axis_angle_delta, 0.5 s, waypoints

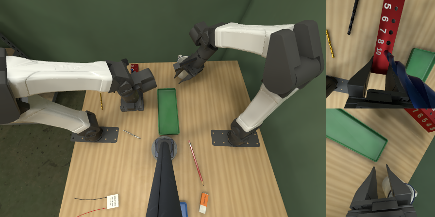R 302 -54 79, -3 41 -91, 69 67 28, 30. L 235 139 63, 24 6 -97, 10 -99 -4, 36. Camera -99 2 623, 42 1 -91, 3 -100 0

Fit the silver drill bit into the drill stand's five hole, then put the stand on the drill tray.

right position: 0.0 0.0 0.0; rotation: 0.79 0.08 -0.61 0.1
left position: 1.5 2.3 2.0; rotation: -0.08 -0.05 1.00 29.1; gripper: 2.6
